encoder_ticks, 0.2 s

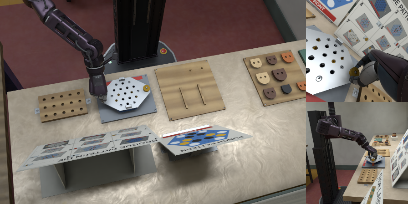R joints 93 78 -117 118 41 -48 68, 454 -313 867, 0 0 -100, 100 -9 0, 12, tips 12 22 104, 12 56 105, 5 38 53, -8 36 47, -18 35 43. Torso joints 645. Base. Camera 964 -362 1908, -38 20 -90, 29 95 9
3102,2933,717,3396,2520,1502,2819,12,12,22,104,12,56,105,5,38,53,-8,36,47,-18,35,43,645,0,0,2048

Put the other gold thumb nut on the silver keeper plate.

3086,2917,733,3412,2485,1426,2934,0,13,40,99,15,38,99,5,37,53,-8,35,47,-18,35,43,644,0,0,2048
